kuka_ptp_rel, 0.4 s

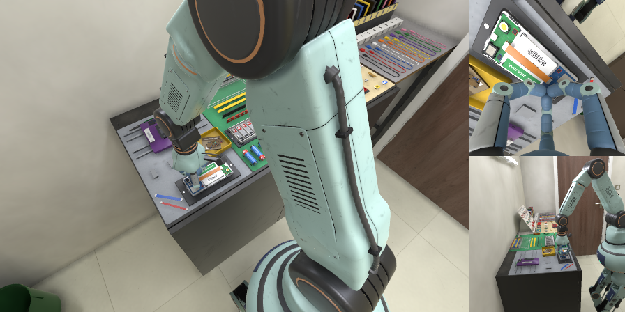R joints -10 20 124 -2 31 -90, 381 70 39, -1 0 -100, -20 98 0, 3, tips 0 -10 132, 8 5 132, -8 5 132. Torso joints 304. Camera 29 169 643, 47 -33 -82, -57 -82 0

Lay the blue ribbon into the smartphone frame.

PTP_REL {A1 -9.95, A2 4.77, A3 -7.65, A4 -1.93, A5 3.02, A6 8.80}
GRIP(19.0)
SET_thumb({thumb_x 0.0, thumb_y -1.6, thumb_z -0.6})
SET_index({index_x 2.2, index_y 1.8, index_z 0.3})
SET_middle({middle_x -2.1, middle_y 0.8, middle_z 0.4})
